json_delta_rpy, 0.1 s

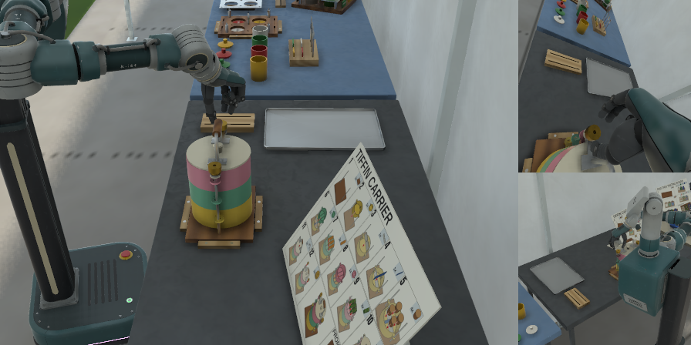R 425 -372 226, 0 0 -100, 70 71 0, 39, tips 15 20 125, 24 73 126, 6 74 125, -10 40 66, -22 40 60. Base. Camera 250 -1507 867, 18 80 -58, 97 -23 -1

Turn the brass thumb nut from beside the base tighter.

{"arm": {"position": {"x": 0.3, "y": -0.3, "z": -4.8}}}
